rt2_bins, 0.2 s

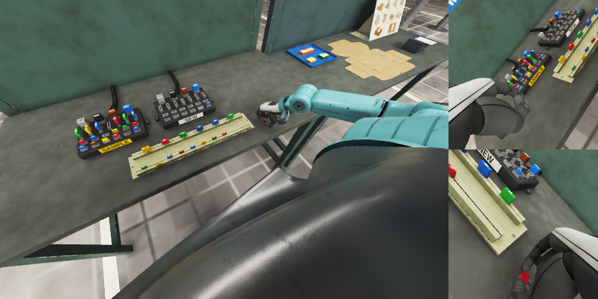R 378 -474 13, 0 0 -100, 100 1 0, 7, tips 18 31 107, 18 61 108, 6 45 63. L 365 302 238, 0 0 -100, -91 42 0, 0, tips 33 -78 95, 29 -110 121, 6 -40 64. Base. Camera 111 -42 527, 43 -33 -84, -61 -80 0

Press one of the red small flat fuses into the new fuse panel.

0 128 128 135 128 128 128 255 128 128 128 128 128 128 128 128 128 128 128 128 128 128 128 255 128 128 128 128 128 128 128 128 128 128 128 128
